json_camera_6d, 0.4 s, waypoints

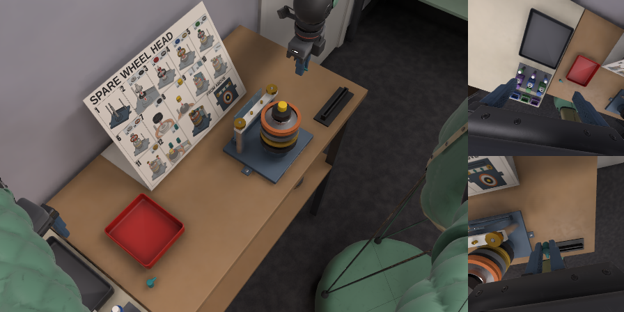R 181 -236 1200, 1 53 85, 57 -70 43, 14. L -324 174 745, 1 54 84, 47 -75 47, 110. Camera 1903, -1 -54 -84
{"right": {"position": [0.181, -0.236, 1.200], "rotation": [-0.820, -0.479, 0.312, 0.572, -0.699, 0.431], "gripper": 0.014}, "left": {"position": [-0.324, 0.174, 0.745], "rotation": [-0.881, -0.393, 0.264, 0.473, -0.748, 0.467], "gripper": 0.110}}

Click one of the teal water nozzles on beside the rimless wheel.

{"right": {"position": [0.102, -0.190, 1.142], "rotation": [-0.806, -0.495, 0.325, 0.592, -0.685, 0.425], "gripper": 0.000}, "left": {"position": [-0.324, 0.174, 0.744], "rotation": [-0.881, -0.393, 0.262, 0.472, -0.747, 0.467], "gripper": 0.110}}
